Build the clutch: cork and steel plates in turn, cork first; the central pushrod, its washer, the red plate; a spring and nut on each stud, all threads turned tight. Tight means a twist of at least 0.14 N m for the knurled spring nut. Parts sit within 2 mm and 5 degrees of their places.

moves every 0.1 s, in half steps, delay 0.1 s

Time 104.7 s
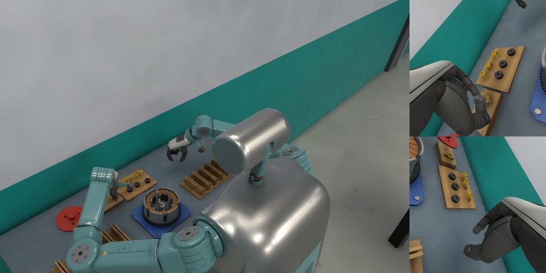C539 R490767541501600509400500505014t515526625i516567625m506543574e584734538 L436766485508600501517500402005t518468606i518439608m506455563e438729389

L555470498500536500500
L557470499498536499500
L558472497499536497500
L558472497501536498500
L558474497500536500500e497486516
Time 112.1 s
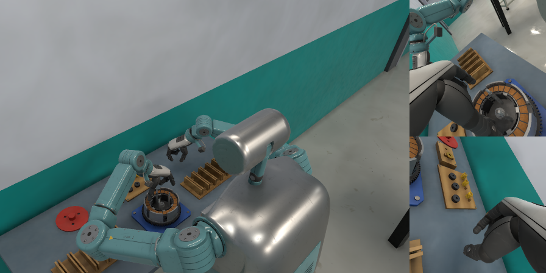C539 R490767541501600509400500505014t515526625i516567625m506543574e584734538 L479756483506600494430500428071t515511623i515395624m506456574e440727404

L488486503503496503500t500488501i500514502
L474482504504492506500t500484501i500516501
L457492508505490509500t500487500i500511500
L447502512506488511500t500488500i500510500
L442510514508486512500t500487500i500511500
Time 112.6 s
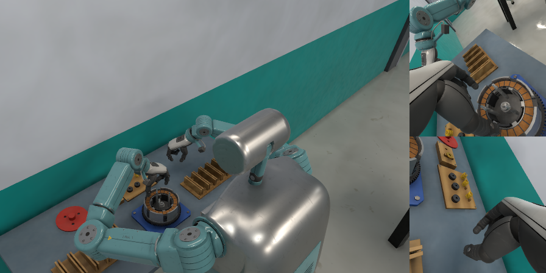C539 R490767541501600509400500505014t515526625i516567625m506543574e584734538 L474753484502600497434499425047t515496624i515412625m506456574e439725403

L442514514508484512500t500486500i500511500
L441518511508484512500t500489500i500511500
L442518512508486512500t500492500i500505500
L442520512507486514500t500499500i500505500
L444522513507486514500t500498500
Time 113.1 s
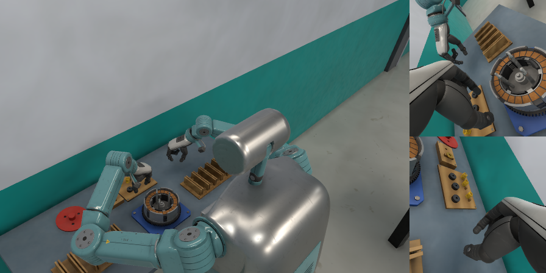C539 R490767541501600509400500505014t515526625i516567625m506543574e584734538 L458757488492600503445498417023t515480624i515426626m506456574e438726399

L444524513508486512500i500505499
L444526513508486512500t500501500i500502500e498502490
L444526513508486512500t500499500i500501500
L447526512508484512500t500499500
L451528511508486512500
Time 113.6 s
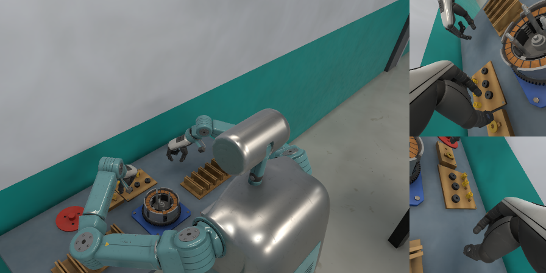C539 R490767541501600509400500505014t515526625i516567625m506543574e584734538 L442763491480598508457498410021t515479624i515429625m506456574e438727397

L454530510508488512500
L463532510506488511500
L473532506505490509500
L486530503504494506500
L493524501
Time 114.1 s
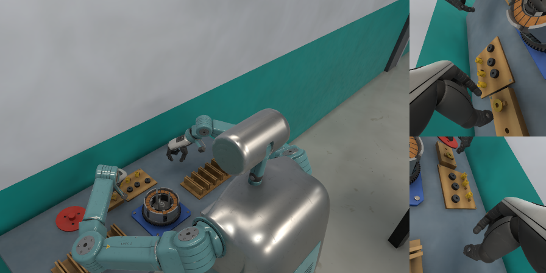C539 R490767541501600509400500505014t515526625i516567625m506543574e584734538 L431772494469595510467500405020t515478625i515429626m506456574e440730396

L499514502
hold
hold
L500516500
L500530500500498500500
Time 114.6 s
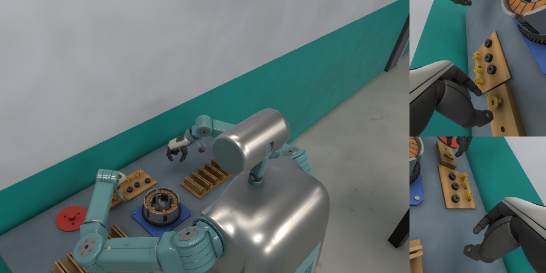C539 R490767541501600509400500505014t515526625i516567625m506543574e584734538 L430775494468594511469500405020t515478624i515429626m506456574e440732396

L500532500
L501524498
L501514498
L500504500
hold
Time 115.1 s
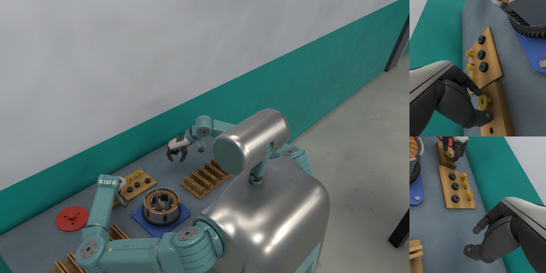C539 R490767541501600509400500505014t515526625i516567625m506543574e584734538 L430781494468594511469500405020t515478624i515429626m506456574e441735396

hold
Lt500495500i500505500
hold
Lt500495500i500506500
Lt500495500i500506500
Lt500495500i500506500
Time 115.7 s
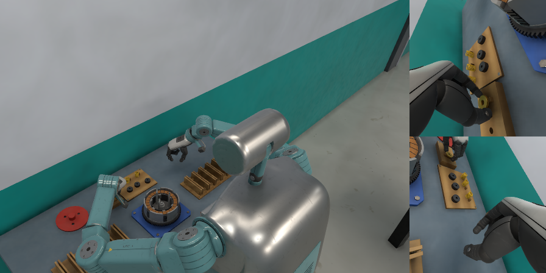C539 R490767541501600509400500505014t515526625i516567625m506543574e584734538 L430781494468594511469500405013t515473625i515434626m506456574e441735396

Lt500497499i500504499
Lm500500498
Lm500500497
L502486501
L504462500500496500500m500500497
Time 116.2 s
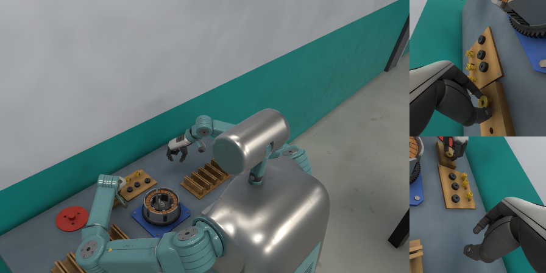C539 R490767541501600509400500505014t515526625i516567625m506543574e584734538 L430781494468594511469500405012t515473624i515436626m506456573e441735396

L519440497500486500500
L543430491500478500500
L566430485500472500500
L578438482500470500500
L586448483500468500500
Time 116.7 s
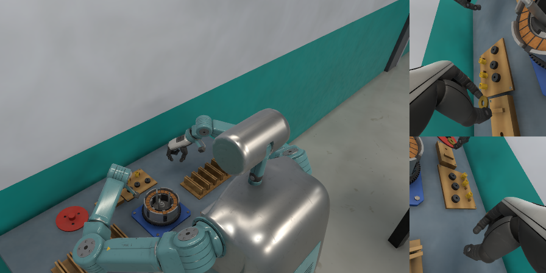C539 R490767541501600509400500505014t515526625i516567625m506543574e584734538 L438767492466594506483500401012t515473624i515436626m506456570e440731395

L590454483500468500500e507494538
L592460479500470500500
L595464478500470500500
L595472478499470497500
L591480481499470497500e531500575
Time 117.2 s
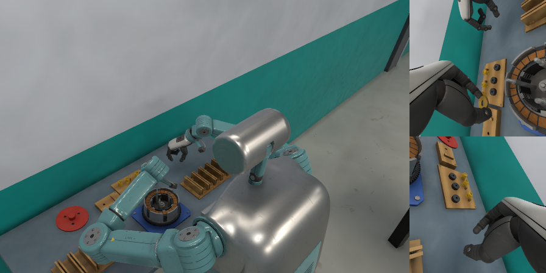C539 R490767541501600509400500505014t515526625i516567625m506543574e584734538 L462755486465594497511501401012t515473624i515436626m506456570e443731406

L575496483498476499500e525490563
L551514488498482499500e515486540
L527520494498488499500e506490520
L512512499e503494508
hold
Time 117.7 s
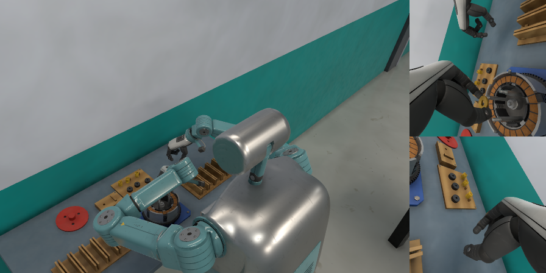C539 R490767541501600509400500505014t515526625i516567625m506543574e584734538 L479754482468594490531500405012t515473624i515436626m506456570e448729419

hold
hold
L499522502
L499546502503502499500
L499558502
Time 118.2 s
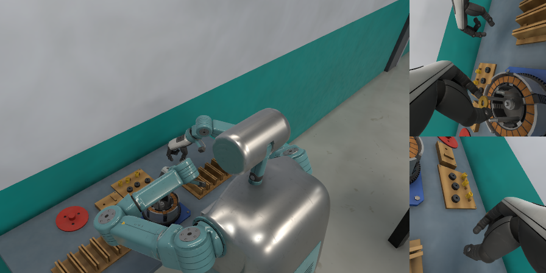C539 R490767541501600509400500505014t515526625i516567625m506543574e584734538 L480756482468594489531500405012t515473624i515436626m506456570e449730419

L500556500
L502548501
L500538500
L500522500
hold
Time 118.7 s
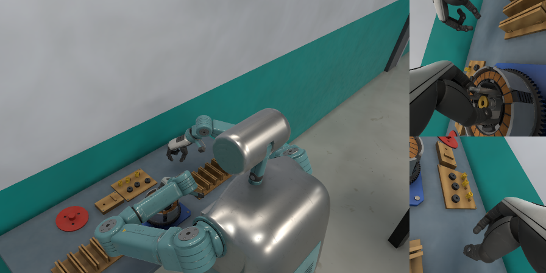C539 R490767541501600509400500505014t515526625i516567625m506543574e584734538 L480770482468594490530501405012t515473624i515436626m506456570e450737415

hold
hold
Lt500498500i501501500
Lt501500500i500501500
Lt500501500i500499500
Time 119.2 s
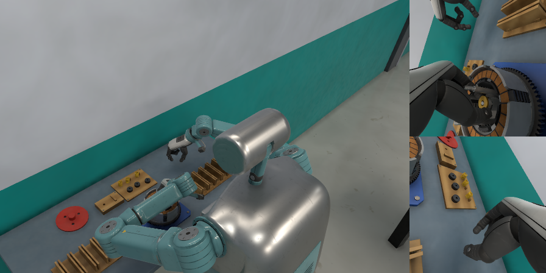C539 R490767541501600509400500505014t515526625i516567625m506543574e584734538 L480771482468594491530501405012t515473624i515436626m506456570e450737414

Lt500502500i500498500
Lt500502500i500497500
Lt500503500i500497500
Li500495500m500500502
hold
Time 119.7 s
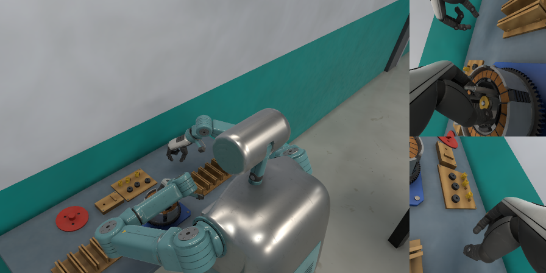C539 R490767541501600509400500505014t515526625i516567625m506543574e584734538 L480771482468594491530501405016t515476624i515433626m506456570e450737414

Lm500501503
Lm500500502
L500486500m500500502
L500464500
L500446500m500500501e492472518
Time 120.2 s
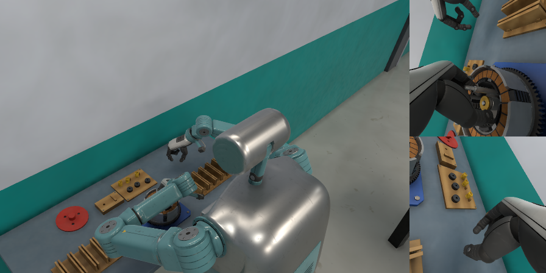C539 R490767541501600509400500505014t515526625i516567625m506543574e584734538 L480770482468594491530501405019t515477624i515429626m506457573e450737415

L500438500i500501500
L500440500e493464521
L500450500e490456518
L500468500e491462511
L500486500e496480505
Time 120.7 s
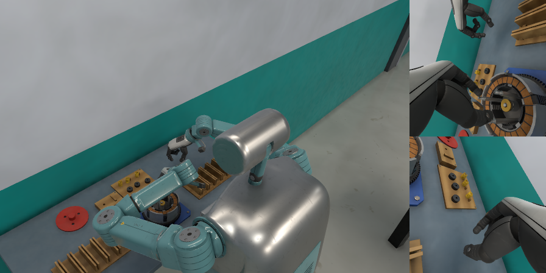C539 R490767541501600509400500505014t515526625i516567625m506543574e584734538 L480755482468594491530501405019t515477624i516429626m507457574e447728419

hold
hold
hold
R466500492497504501500 L469492495500504500500t500502500i500498500e476472474
R430500485496508500500 L439486491500508500500e459458445
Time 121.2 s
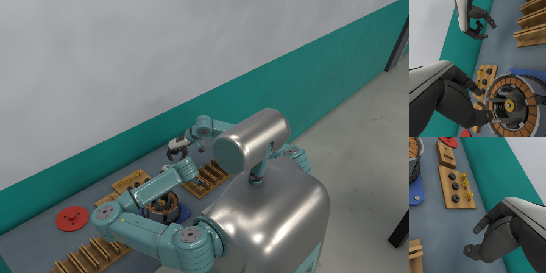C539 R489767541501600508400500506014t515526625i516567625m506543574e584734538 L480753482468594491530501405019t515477624i516429626m507457574e447725420

R407500479496510500500 L412494486500512500500t500501500e455472419
R401502476496512500500 L402508483500516500500e463494405
R401506476495512502500 L398518484500516500500e473508401
R399508477495512502500 L396522483500516500500
R403516477497512503500 L396524483500516500500
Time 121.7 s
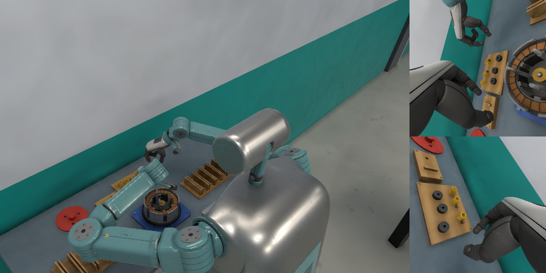C539 R464768535501600503401501515014t515526625i516567625m506543574e561733532 L455754479467594494518500402021t515479624i516427626m506457574e437720399

R413522479497510503500 L398526484499516502500
R440532487497508501500 L398528484499516502500
R466536494499506502500 L400530484500516500500
R486526498 L400530484502516501500
R496510500 L400532484502516501500
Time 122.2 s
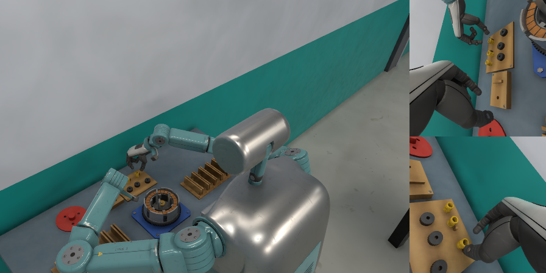C539 R448775531501600500403501523014t515526625i516567625m506543574e543731520 L428762475467594499503500400021t515479624i516427626m506457574e435720381

L401536483499516502500
L402538483499516502500
L408538486499516502500
L418540488500514500500
L441542490500512500500
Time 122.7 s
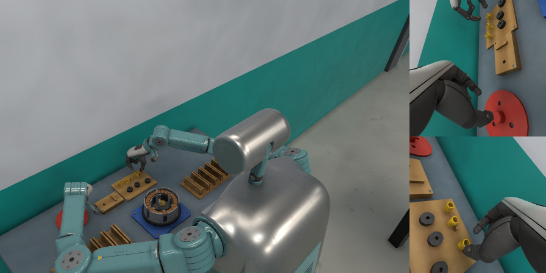C539 R447776531500600500403500523014t515526625i516567625m506543574e543732520 L402771471466594504489500401021t515479624i516427626m506457574e435720377

L466542494499508502500
L484526497
L496508500
hold
hold
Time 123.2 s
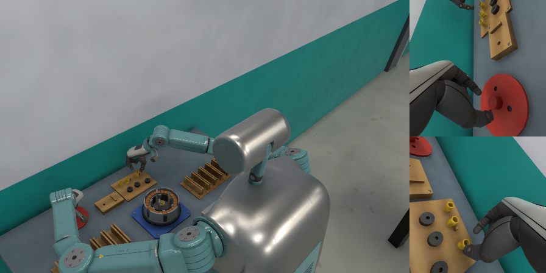C539 R447776531500600500403500523014t515526625i516567625m506543574e543732520 L395778470466594505484500401021t515479624i516427626m506457574e436723381

L502518501
L502534501500498500500
L502536501e502508505
L502526501
L500514500
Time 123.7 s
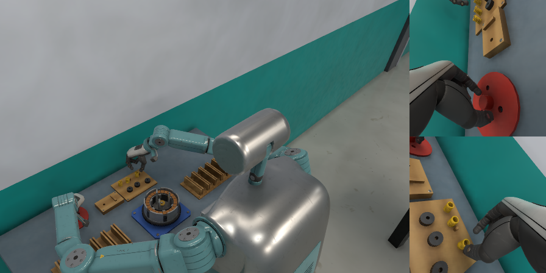C539 R447776531500600500403500523014t515526625i516567625m506543574e543732520 L395784470466594505485500401021t515479624i516427626m506457574e436725381

hold
L500500500
hold
Lt500497500i500504500
Lt500494500i500506500
Li500506500
Lt500495500i500507500
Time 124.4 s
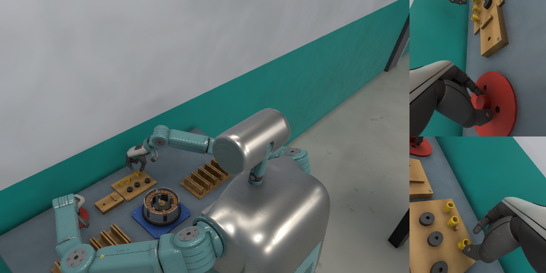C539 R447776531500600500403500523014t515526625i516567625m506543574e543732520 L395785470466594505485500401016t515475624i515431626m507457574e437725382

Lt500496500i500507500
Lt500496500i500502499
Lt500498500i500505499
Lt500494498i501508497m500500499
Lt501490497i502513497m500500497
hold
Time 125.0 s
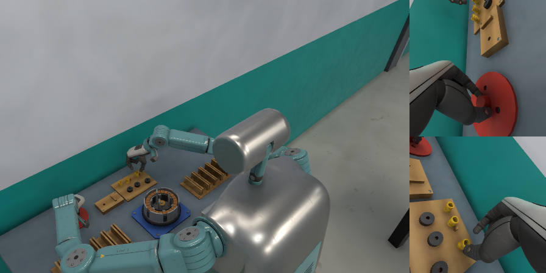C539 R447776531500600500403500523014t515526625i516567625m506543574e543732520 L395785470466594505485500401011t515472625i515435626m507457573e437725382

Lt500494498i501507498m500500497
Lt500495499i500506499m500500497
L502496501m500500497
L506476501500502500500t500494499m500500497
L516454503500506500500m500500497
L543442506500510500500t500492498i501507498
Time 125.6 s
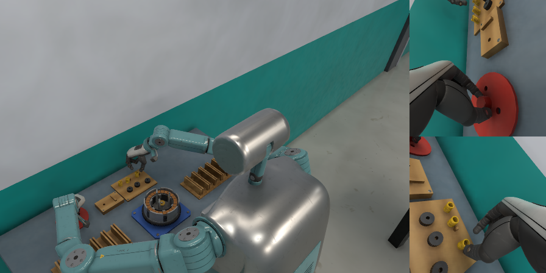C539 R447776531500600500403500523014t515526625i516567625m506543574e543732520 L396784470466594505485500401011t515473625i515436626m507456568e436725381

L570440509500516500500t500493498i501506498m500499498
L587444512500518500500t500492498i501507498
L591448512500518500500t500491498i501508498m500499498
L591452512500520500500t501490497i502510497m500500498
L591454512500520500500t501488497i502511497m500500498
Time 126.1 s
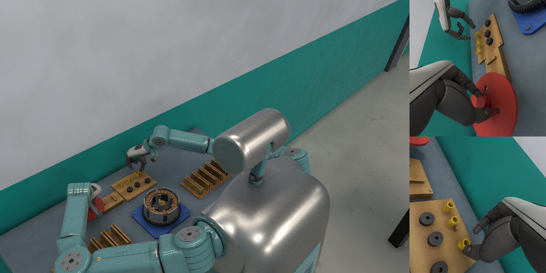C539 R447776531500600500403500523014t515526625i516567625m506543574e543732520 L414769473467594510471500404012t515472624i515436626m507455565e435720376

L593456512500520500500t501487497i502512496
L595458513499520497500e495484511
L595460513499520497500m500500499e495484517
L597462514500518500500t501488497e496488524
L597464514500518500500e497492527
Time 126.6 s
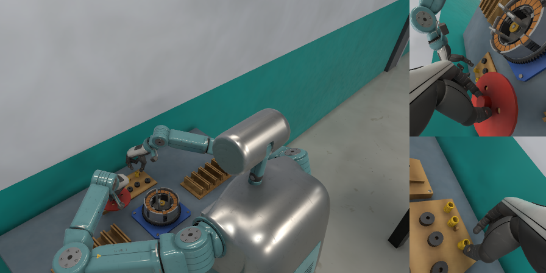C539 R447776531500600500403500523014t515526625i516567625m506543574e543732520 L439757476469594515454500411011t515472624i515436625m507455563e434716377

L597466514501520498500e498492534
L597470512501520498500
L597474512500518500500
L595482513500518500500
L588496513500518500500
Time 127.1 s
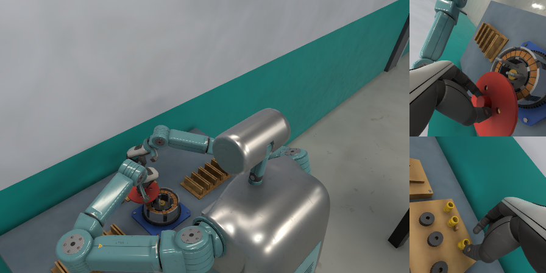C539 R447776531500600500403500523014t515526625i516567625m506543574e543732520 L465749479472594521440500420011t515472624i515437625m507455563e434714387

L562516508500514500500
L535530504499508497500
L514524502499504497500
hold
hold
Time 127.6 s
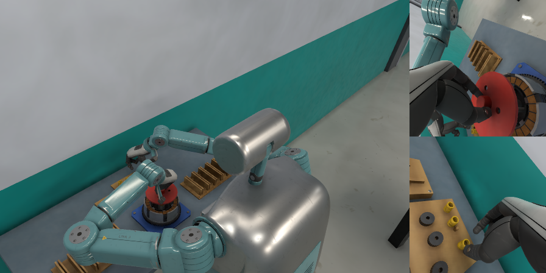C539 R447776531500600500403500523014t515526625i516567625m506543574e543732520 L480753481475594523432500427011t516472624i515437625m507455563e435718395

hold
L500502500
L502506501
L503510503503498499500
L501510503
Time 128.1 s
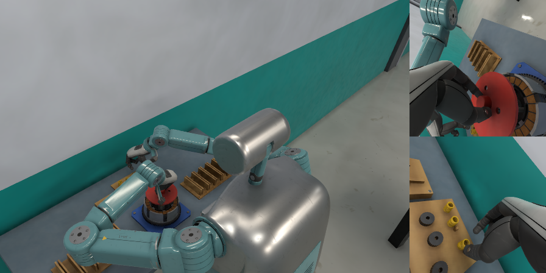C539 R447776531500600500403500523014t515526625i516567625m506543574e543732520 L480754481475594523432500427011t516472624i515437625m507455563e436718395

L500510500
L500510500
L500510500
L500510500
L501510498
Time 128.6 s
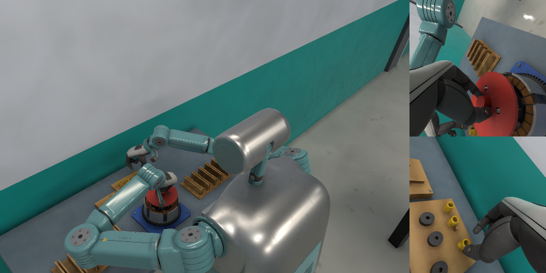C539 R447776531500600500403500523014t515526625i516567625m506543574e543732520 L480756482475594524432501426011t516472624i515437625m507455563e436720394

L500510500
L500510500
L500510500
L500510500
L500512500
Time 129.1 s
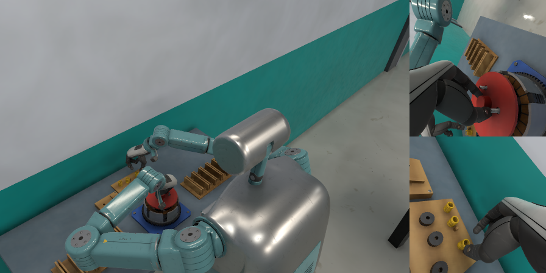C539 R447776531500600500403500523014t515526625i516567625m506543574e543732520 L480759482475594524432501427011t516472624i515437625m507455563e436722394

L500512500
L501512498
L503512499
L501496498
hold
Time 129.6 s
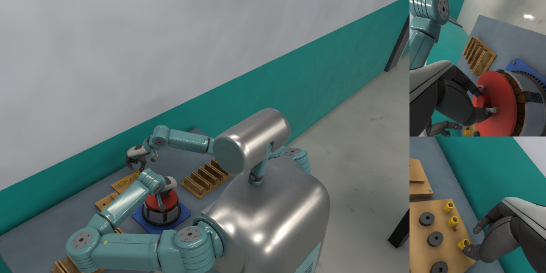C539 R447776531500600500403500523014t515526625i516567625m506543574e543732520 L480762482475594524432501426011t515472624i515436625m507455563e437723393

hold
hold
hold
hold
L500498500491500492500
